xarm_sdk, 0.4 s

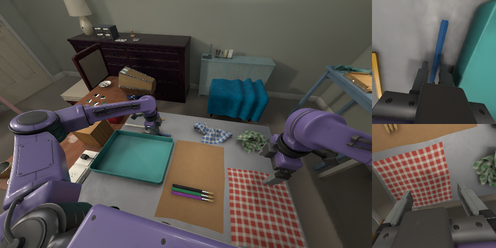R 360 -210 172, 0 0 -100, 100 0 0, 94. L 516 293 16, 0 0 -100, -100 -5 0, 25. Base. Camera 126 18 590, 64 15 -75, 23 -97 0
right.set_servo_cartesian([360.3, -210.5, 171.7, -180.0, -0.2, 90.0])
right.set_gripper_position(850)
left.set_servo_cartesian([516.5, 292.6, 16.2, 179.9, -0.1, -87.1])
left.set_gripper_position(226)
base.move(0.0, 0.0, 0.0)

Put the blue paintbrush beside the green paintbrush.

left.set_servo_cartesian([516.6, 292.6, 14.1, 179.9, -0.1, -87.1])
base.move(-0.1, 0.0, 0.0)
